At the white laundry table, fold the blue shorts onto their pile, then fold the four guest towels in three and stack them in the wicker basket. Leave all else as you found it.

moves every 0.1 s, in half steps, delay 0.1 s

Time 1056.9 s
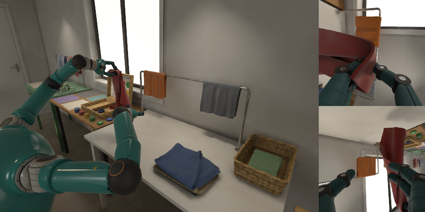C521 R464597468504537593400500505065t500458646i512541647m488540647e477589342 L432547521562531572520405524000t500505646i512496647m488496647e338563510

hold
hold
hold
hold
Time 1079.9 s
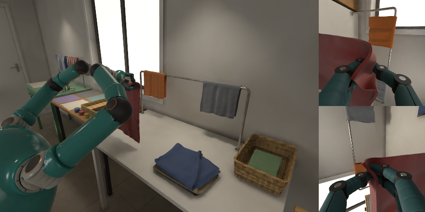C521 R464562491559544568472590467000t500496641i512504643m488506644e466559388 L432561520559543568528410533000t500505646i512496647m488496647e339568512

hold
hold
hold
hold
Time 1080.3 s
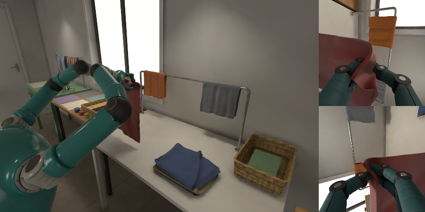C521 R464562491559544568472590467000t500496641i512504643m488506644e466559389 L432561520559543568528410533000t500505646i512496647m488496647e339568512

hold
hold
hold
hold
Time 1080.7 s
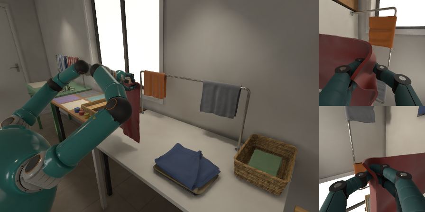C521 R464562491559544568472590467000t500496641i512504643m488506644e466559389 L432561520559543568528410533000t500505646i512496647m488496647e339568512

hold
hold
hold
hold
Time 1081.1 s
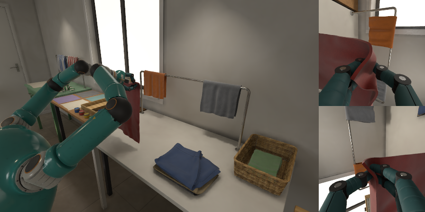C521 R464562491559544568472590467000t500496641i512504643m488506644e466559389 L432561520559543568528410533000t500505646i512496647m488496647e339568512

hold
hold
hold
hold
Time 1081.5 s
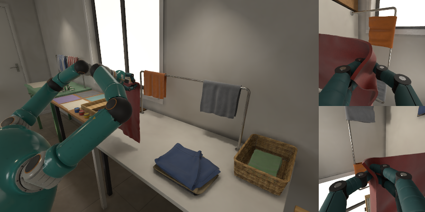C521 R464562491559544568472590467000t500496641i512504643m488506644e466559389 L432561520559543568528410533000t500505646i512496647m488496647e339568512

hold
hold
hold
R505502503 L504504505
R511506506 L508508509
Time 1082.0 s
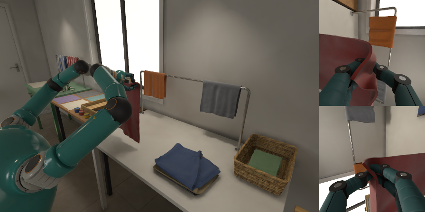C521 R464562491559544568472590467000t500496641i512504643m488506644e466559389 L432561520559543568528410533000t500505646i512496647m488496647e339568512

R515508511 L513512512
R517508514 L515514514
R520510514i500483491 L514516517498498501500
R520510514 L516514518
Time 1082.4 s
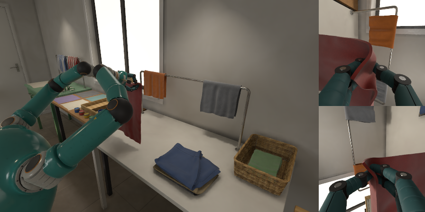C521 R467564493559544568472590467000t500496641i512504643m488506644e466561390 L434564522559543568528410533000t500505646i512496647m488496647e340569513

R520510514 L518516518
R522510516 L518516518
R520508514 L516516518
R519508513 L514514517
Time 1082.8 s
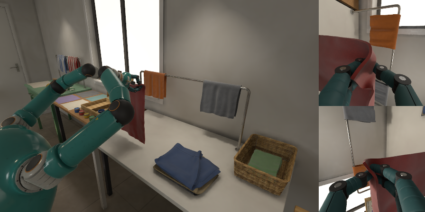C521 R472566496559544568472590467000t500496641i512504643m488506644e467562391 L438567526558544568529410534000t500505646i512496647m488496647e342571513

R518506508500502500500 L510512515
R514504507 L508510512
R508502503 L504506507
hold
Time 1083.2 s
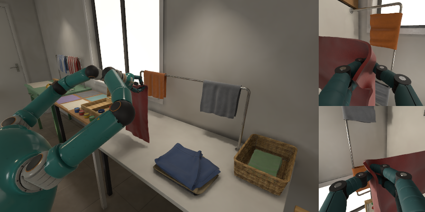C521 R475567499559544568471590467000t500496641i512504643m488507644e467564393 L441570529558544568529410534000t500505646i512496647m488496647e344573513

hold
hold
hold
hold
